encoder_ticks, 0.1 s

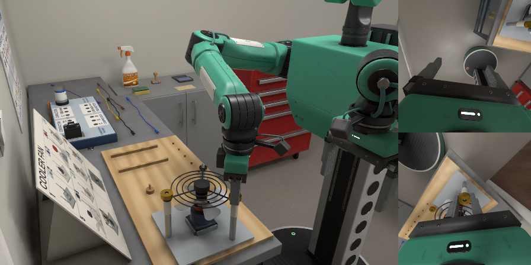R joints 103 -6 -101 73 -74 82 115, 563 170 157, 0 1 -100, 62 78 0, 27. L joints 111 73 -89 123 107 -104 52, 436 356 264, 0 0 -100, 0 -100 0, 110. Torso joints 618. Base. Camera 903 650 605, -41 -80 -44, -89 45 1
3219,1977,897,2877,1208,2976,3360,27,3313,2875,1034,3447,3267,864,2645,110,618,0,0,2048

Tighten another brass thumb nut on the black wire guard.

3219,1977,896,2877,1209,2976,3371,0,3313,2875,1034,3447,3267,864,2644,110,618,0,0,2048
